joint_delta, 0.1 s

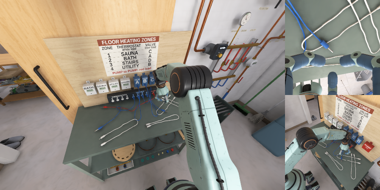R joints 9 38 75 -16 66 117, 544 -150 119, -14 -25 -96, -45 -85 28, 29, tips 0 -22 133, 19 11 133, -19 11 133. Torso joints 277. Base. Camera 53 186 685, 72 -21 -66, -28 -96 0

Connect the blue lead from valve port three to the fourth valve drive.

R501542510505462559500t500500500i500500500m500500500 B500500500
